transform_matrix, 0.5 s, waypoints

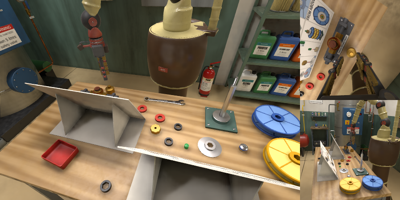R 424 -255 134, 0 0 -100, -72 -70 0, 46. Camera 929 341 580, -64 -39 -66, -50 87 -3
matrix: 0.696 -0.718 0.004 0.424 -0.718 -0.696 -0.004 -0.255 0.005 0.000 -1.000 0.134; gripper: 0.046

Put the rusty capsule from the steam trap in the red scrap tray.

matrix: 0.760 -0.650 0.002 0.505 -0.650 -0.760 0.004 -0.249 -0.001 -0.004 -1.000 0.131
